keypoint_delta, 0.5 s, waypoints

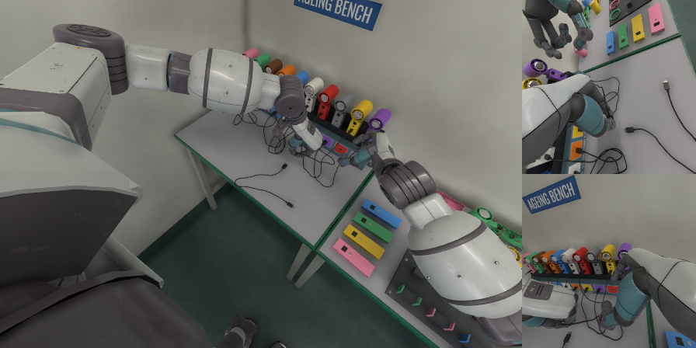R 275 541 465, -46 71 54, 68 -10 72, 32, tips 24 22 136, 24 95 138, 9 54 93. L 130 626 524, -22 94 24, -94 -27 20, 0, tips 21 -46 153, 24 -69 155, 9 -55 79. Base. Camera 742, 0 82 57, 100 0 0

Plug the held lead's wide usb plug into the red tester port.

R503500499503500502497501496t500500500i500500500m500500500 L503500499496498500504501498t502484494i503516494m500500500 B500500500
